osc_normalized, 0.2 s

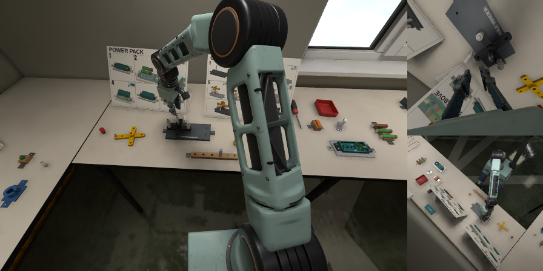R 622 221 898, 27 1 -96, -83 50 -23, 27. Base. Camera -3 130 1428, 65 -4 -76, -6 -100 0

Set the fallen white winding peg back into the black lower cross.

[0.052, -0.079, -0.072, 0.165, 0.005, -0.530, 0.61, 0.000, 0.000, 0.000]
